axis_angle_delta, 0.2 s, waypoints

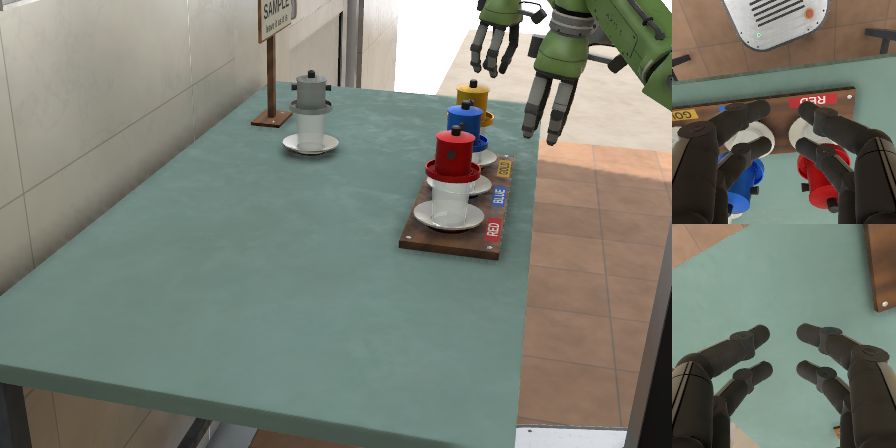R 219 -474 149, 10 -7 -99, 57 82 0, 22, tips 18 -19 147, 18 19 147, -18 19 146, -18 -19 147. L 207 -7 169, 11 -6 -99, 36 93 -1, 22, tips 18 19 147, 18 -19 147, -18 -19 146, -18 19 146. Base. Camera 496 1211 557, 2 -91 -42, -100 -3 2

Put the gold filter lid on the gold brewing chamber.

right position: 0.0 0.0 0.0; rotation: -0.15 0.95 -0.28 0.3; gripper: 2.1; thumb: 0.0 0.0 0.0; index: 0.0 0.0 0.0; middle: 0.0 0.0 0.0; ring: 0.0 0.0 0.0
left position: -2.3 6.7 -1.8; rotation: 0.70 0.44 -0.57 1.1; gripper: 2.2; index: 0.0 0.0 -0.1; middle: 0.0 0.1 0.0; ring: 0.0 0.0 0.0
base: 0.0 0.0 0.1
